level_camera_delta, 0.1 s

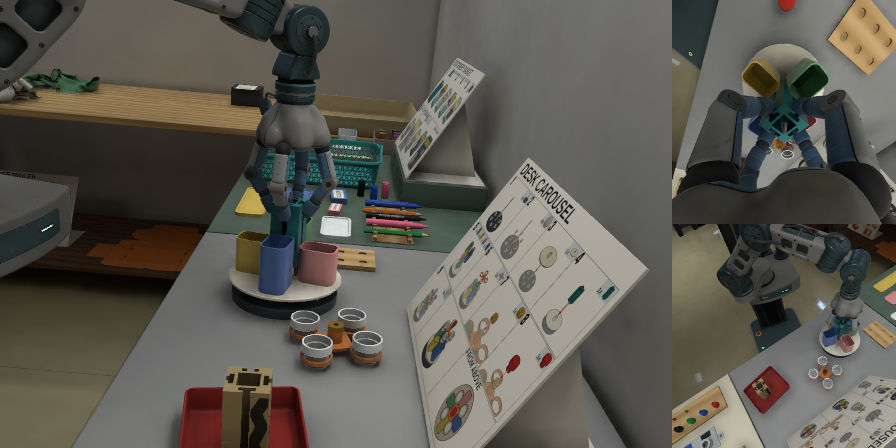R -45 314 974, 1 100 0, 97 -1 -24, 38, tips 0 -28 157, 28 0 157, 0 28 157, -28 0 157. Camera 470, 3 33 94, 100 -8 0

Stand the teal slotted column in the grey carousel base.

R500505500500500500485t500514494i477501489m500476488r524501488
